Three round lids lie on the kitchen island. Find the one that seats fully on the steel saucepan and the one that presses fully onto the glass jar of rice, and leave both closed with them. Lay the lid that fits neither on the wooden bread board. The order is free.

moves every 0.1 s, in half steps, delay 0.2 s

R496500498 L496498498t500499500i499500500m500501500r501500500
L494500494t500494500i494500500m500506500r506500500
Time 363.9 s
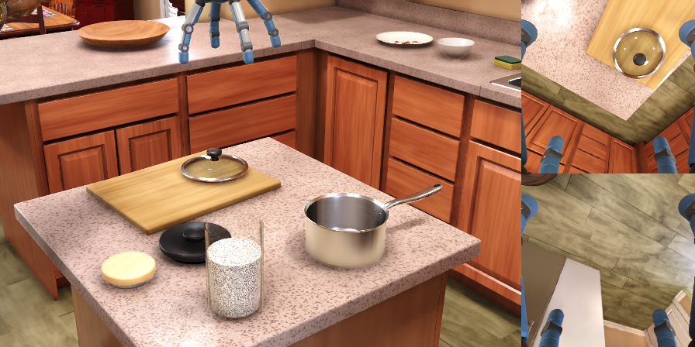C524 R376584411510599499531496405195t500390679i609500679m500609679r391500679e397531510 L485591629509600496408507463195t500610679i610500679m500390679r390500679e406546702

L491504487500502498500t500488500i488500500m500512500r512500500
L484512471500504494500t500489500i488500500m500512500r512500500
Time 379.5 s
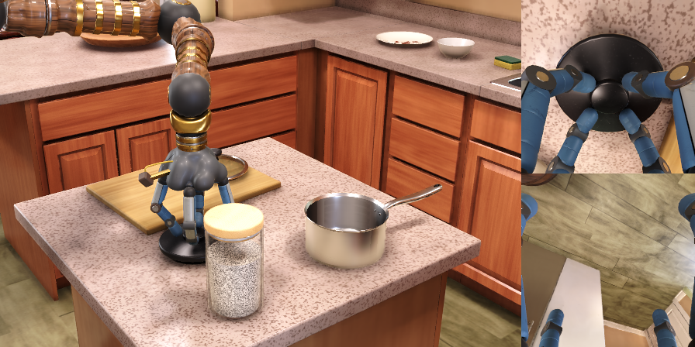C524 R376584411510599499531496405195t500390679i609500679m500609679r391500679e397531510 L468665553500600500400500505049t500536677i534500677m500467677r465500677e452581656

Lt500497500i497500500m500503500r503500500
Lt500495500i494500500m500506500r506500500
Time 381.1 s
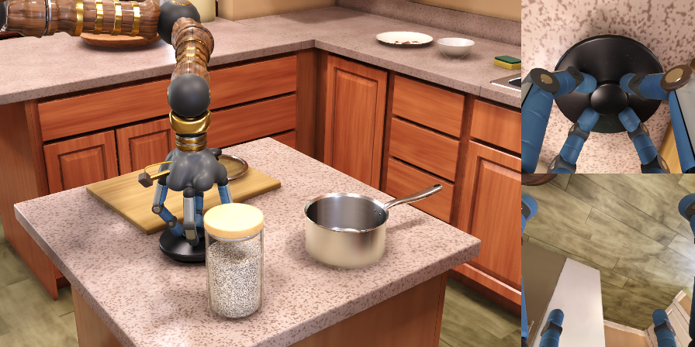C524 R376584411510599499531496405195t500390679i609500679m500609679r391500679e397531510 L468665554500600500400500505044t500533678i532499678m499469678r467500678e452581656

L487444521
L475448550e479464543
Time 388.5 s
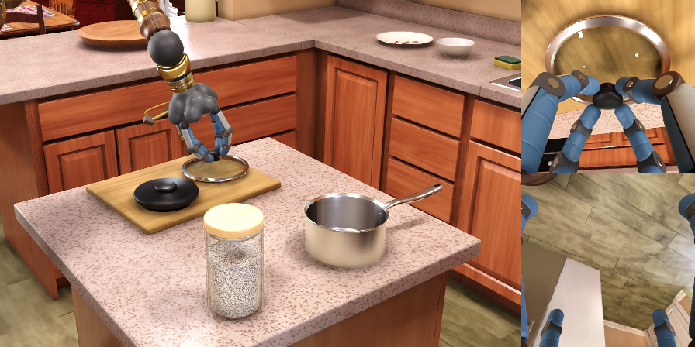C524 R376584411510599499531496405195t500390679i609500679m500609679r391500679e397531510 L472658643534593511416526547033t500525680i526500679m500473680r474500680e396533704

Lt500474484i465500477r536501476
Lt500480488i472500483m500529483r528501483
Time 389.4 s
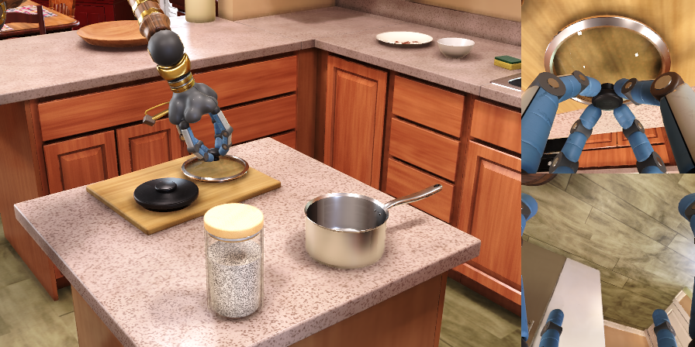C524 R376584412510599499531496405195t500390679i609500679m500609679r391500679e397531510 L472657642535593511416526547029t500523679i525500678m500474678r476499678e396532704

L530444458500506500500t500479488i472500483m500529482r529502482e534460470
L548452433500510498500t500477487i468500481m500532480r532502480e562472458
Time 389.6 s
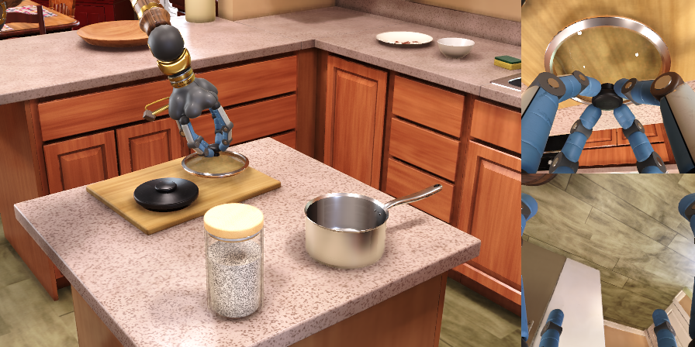C524 R376584412510600499531496405195t500390679i609500679m500609679r391500679e397531510 L473653642535593511416526547029t500523679i525500678m500474678r476499678e395529703

L559456422500510498500t500475485i465500478m500535477r535502477e566504468
L561456422500510500500e563528476
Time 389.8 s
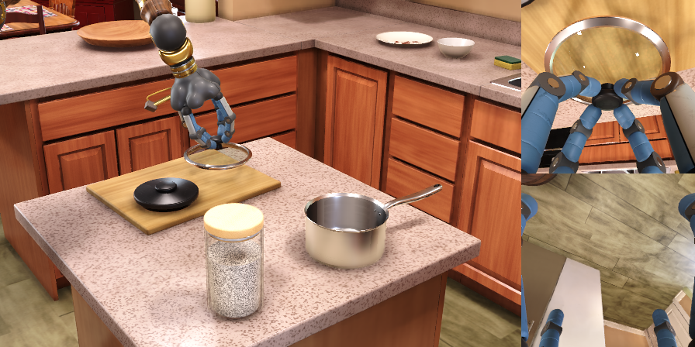C524 R376584412510599499531496405195t500390679i609500679m500609679r391500679e397531510 L476647638535593510417526549029t500523679i525500678m500474678r476499678e398524700

L559456422500512500500e564526470
L557458420500512498500i466500478e566536470
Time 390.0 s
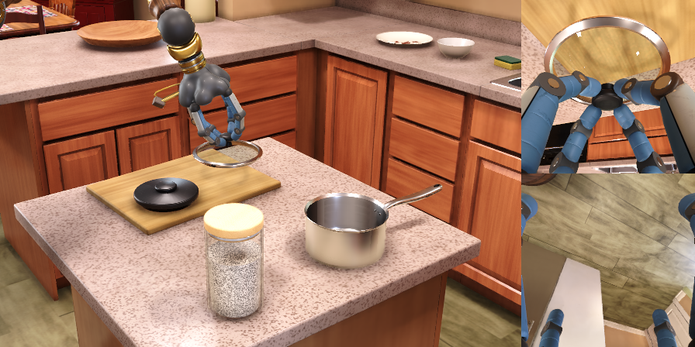C524 R376585411510599499531496405195t500390679i609500679m500609679r391500679e397531510 L482642629536593509419526552029t500523679i525499678m500475678r476499678e405523696

L557462418500510498500e570538466
L559466420500512500500e571520454
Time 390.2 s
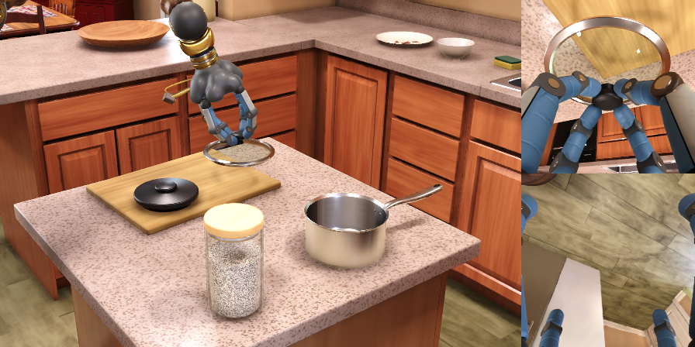C524 R376585411510600499531496405195t500390679i609500679m500609679r391500679e397531510 L490638620535593508421525556029t500523678i524499678m500475678r476499678e412526693

L563472418500512498500e571508444
L563476416500512498500e568508440
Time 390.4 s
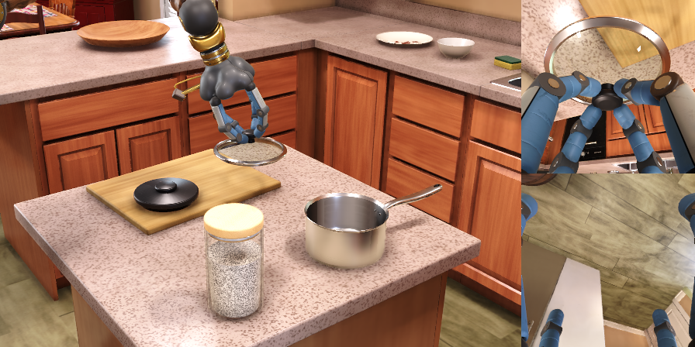C524 R376584412510599499531496405195t500390679i609500679m500609679r391500679e397531510 L496634612536593506423526559029t500523678i524499678m500475678r476499678e419530689

L563480416500512498500e566512438
L563484416500514498500e564514434
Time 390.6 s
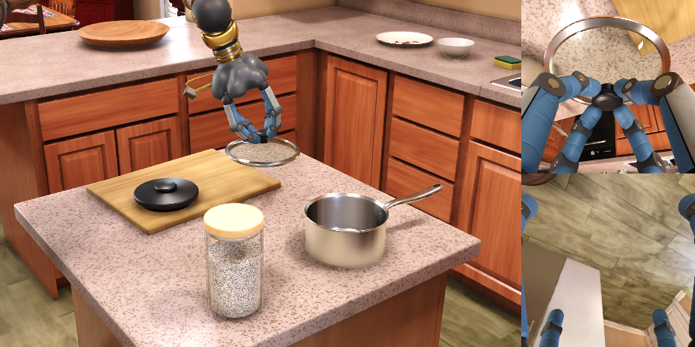C524 R376584411510599499531496405195t500390679i609500679m500609679r391500679e397531510 L504631602536593505426525562029t500523678i524499678m500475678r476499678e426530683

L561490416498514498500e562522432
L563492416500514498500e560526430
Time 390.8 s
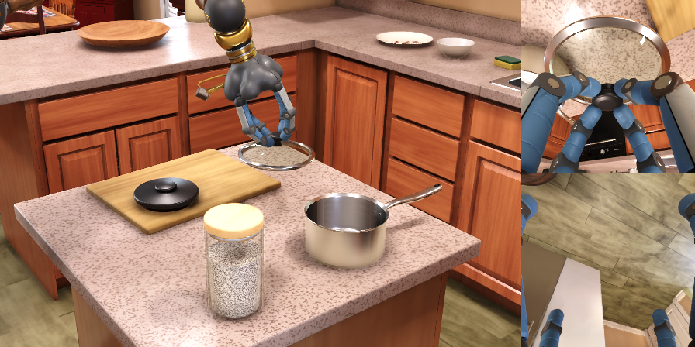C524 R376585411510600499531496405195t500390679i609500679m500609679r391500679e397531510 L511629593536593503429525566029t500523678i524499678m500475678r476499678e434531676

L563494416500512498500e560528424
L561496416500512498500e555528423
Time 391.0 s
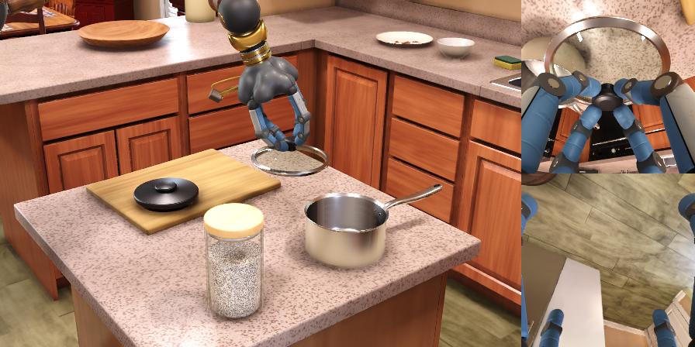C524 R376585411510599499531496405195t500390679i609500679m500609679r391500679e397531510 L518628583536593501432525569029t500523678i524499678m500475678r476499678e440533669

L559502420500512498500e550530425
L556504426500510498500e545532423
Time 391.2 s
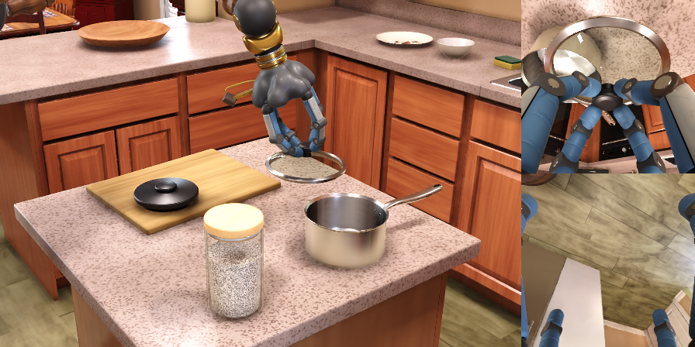C524 R376584412510599499531496405195t500390679i609500679m500609679r391500679e397531510 L526628574536593499436525572029t500523678i524499678m500475678r476499678e446535660

L548508435500506498500e536530432
L539510448498504496500e529526442
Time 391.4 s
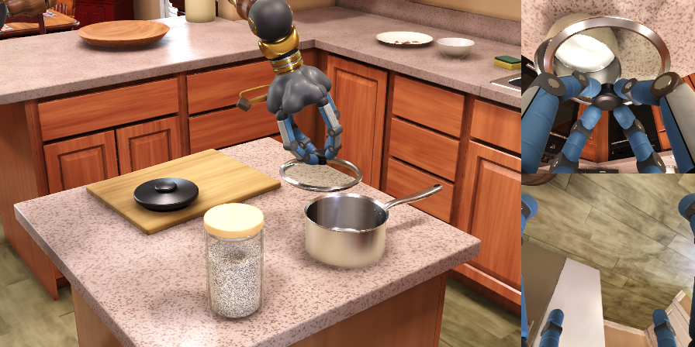C524 R376584411510599499531496405195t500390679i609500679m500609679r391500679e397531510 L533628565535593498439525575029t500523678i524499678m500475678r476499678e452538652

L524508466e522526459
L513506481e514518471
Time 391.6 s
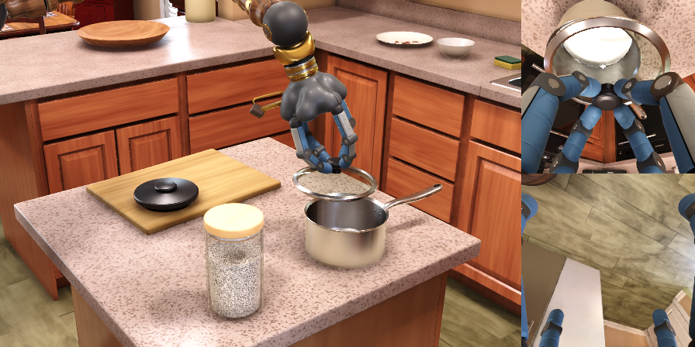C524 R376585411510600499531496405195t500390679i609500679m500609679r391500679e397531510 L538630557535594497441525577029t500523678i524499678m500475678r476499678e456541644

L504500492500500498500e509512481
Le505508490
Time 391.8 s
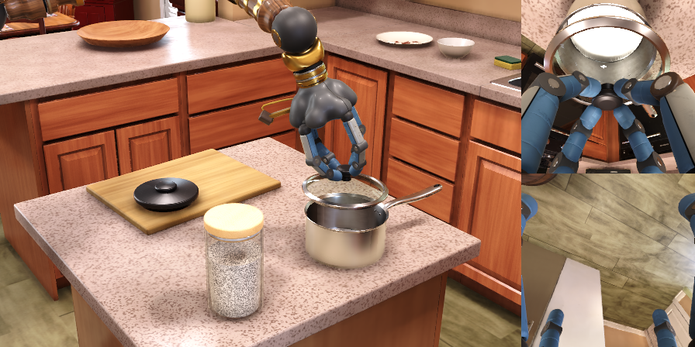C524 R376585411510599499531496405195t500390679i609500679m500609679r391500679e397531510 L542631553536593496442525577029t500523678i524499678m500475678r476499678e458543640

L496496500
hold
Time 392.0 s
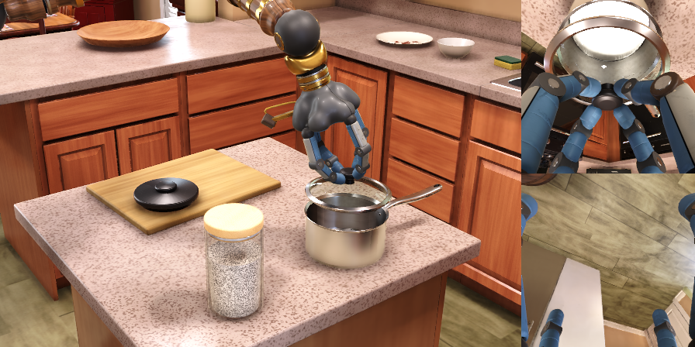C524 R376584412510599499531496405195t500390679i609500679m500609679r391500679e397531510 L543632552536593496442526577029t500523678i524499678m500475678r476499678e458544639

L496498500
L496504500500500498500r535503477
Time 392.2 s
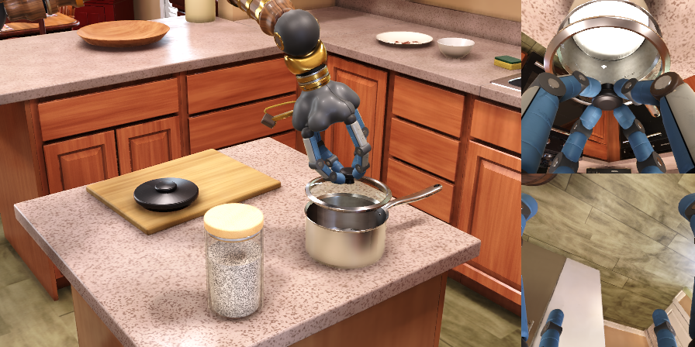C524 R376584412510599499531496405195t500390679i609500679m500609679r391500679e397531510 L543632552536593496442526577029t500523678i524499678m500475678r476499678e458544639

L496512500502500498500
L494524500502500498500
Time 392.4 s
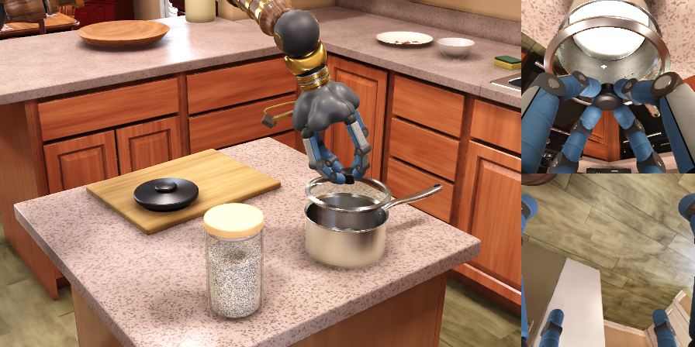C524 R376584411510599499531496405195t500390679i609500679m500609679r391500679e397531510 L543632552536593496442526577029t500523678i524499678m500475678r476499678e458544639

L494532500502500496500
L496532500
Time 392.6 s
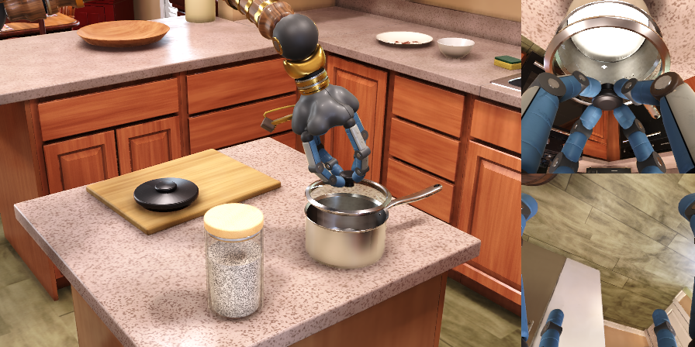C524 R376584411510599499531496405195t500390679i609500679m500609679r391500679e397531510 L543634552537593496443526578029t500523678i524499678m500475678r476500678e459545639

L496522500e507512486
L496516500e505508488
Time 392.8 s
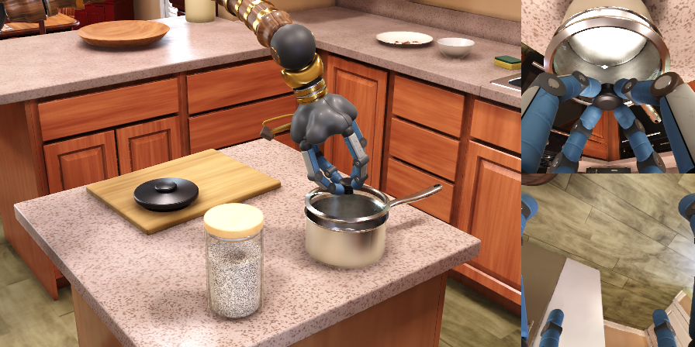C524 R376584411510599499531496405195t500390679i609500679m500609679r391500679e397531510 L543638552538592497443526578029t500523679i524499678m500475678r476500678e459547639

L496510500e506516492
L496504500e506514492
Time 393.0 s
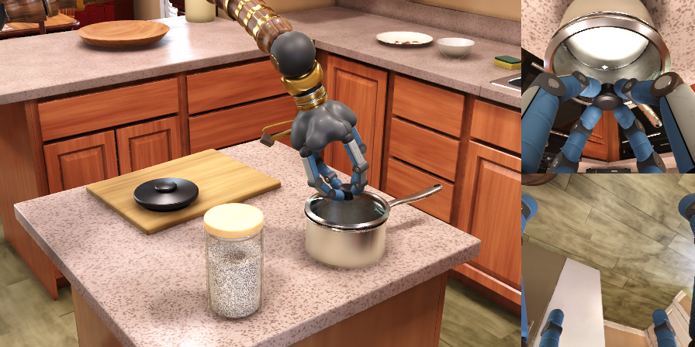C524 R376584412510600499531496405195t500390679i609500679m500609679r391500679e397531510 L543641552538592497443526578029t500523678i524499678m500475678r476500678e459548638

hold
hold
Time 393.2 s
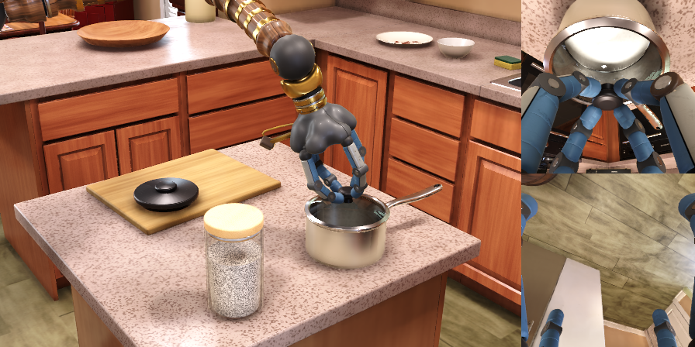C524 R376584411510599499531496405195t500390679i609500679m500609679r391500679e397531510 L543642552538592497443526578029t500523678i524499678m500475678r476500678e459549638

Lt500481489i474500484m501527484r527503483
Lt500493497i490500496m500510496r510501496
Lt500501500i501500500m500499500r499500500
Lt500501500i501500500m500499500r499500500
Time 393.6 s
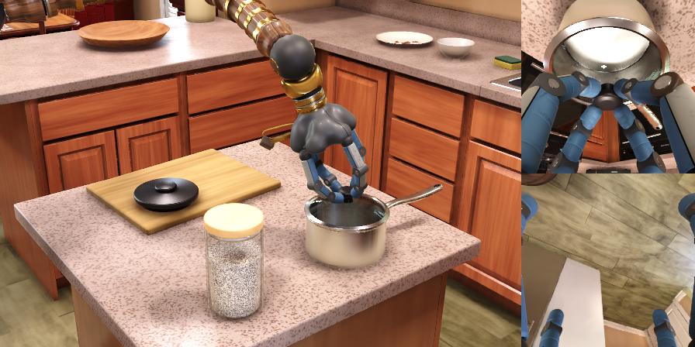C524 R376584411510599499531496405195t500390679i609500679m500609679r391500679e397531510 L543642552538592497443526578029t500523679i525499678m500474678r475500679e459549638

Lt500502499i502500499m500499499r499500499
Lt500502499m500498499r499500499
Lt500506500i506500500m500495500r495500500
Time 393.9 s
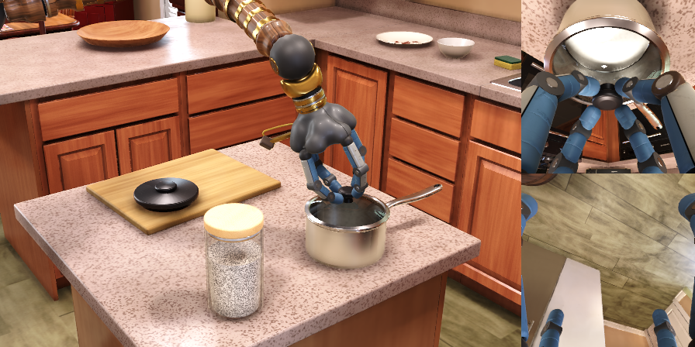C524 R376584411510599499531496405195t500390679i609500679m500609679r391500679e397531510 L543642552538592497443526578033t500525679i526499678m499472679r473499679e459549638

Lt500513500i513501501m501487500r488500500
Lt500515500i515501501m501489500r488501500
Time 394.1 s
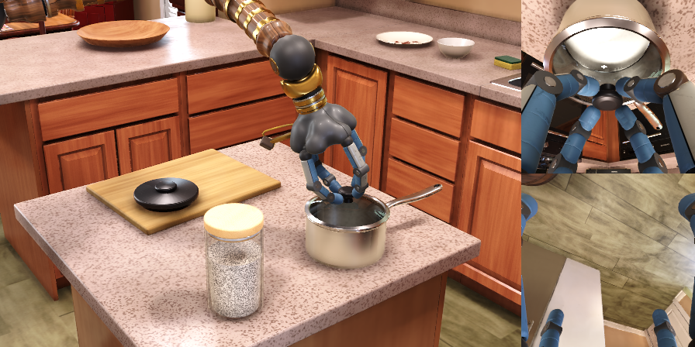C524 R376585411510600499531496405195t500390679i609500679m500609679r391500679e397531510 L543642552538592497443526578035t500526678i527499677m499471678r473499678e459549638

Lt500511500i514501501m500495500r493501500
Lt500502501i511501502
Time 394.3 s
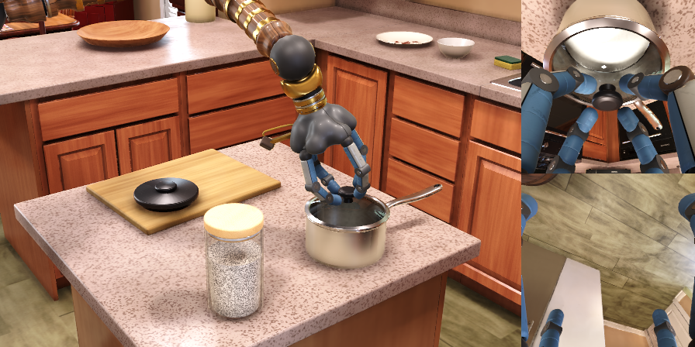C524 R376584411510600499531496405195t500390679i609500679m500609679r391500679e397531510 L543642552538592497443526578050t500535678i533499678m500464678r466499678e459549638

L498496498t500497501m500501501
Li504501501
